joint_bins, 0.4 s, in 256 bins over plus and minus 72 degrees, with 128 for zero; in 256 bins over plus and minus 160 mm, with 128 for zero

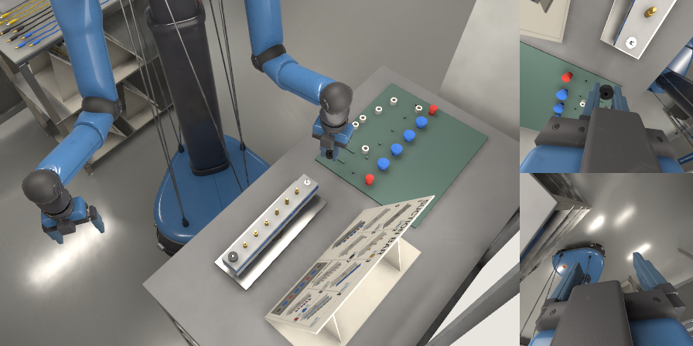R joints 24 9 105 0 -114 -24, 445 -377 145, 0 0 -100, 0 -100 0, 94. L joints 16 -1 116 -1 -114 -60, 406 312 145, 2 2 -100, -69 -72 -3, 24. Torso joints 743. Base. Camera 1078 -38 1207, -53 12 -84, 27 96 -4

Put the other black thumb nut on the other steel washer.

128 128 128 128 128 128 255 111 133 120 128 128 172 55 128 128 128 128
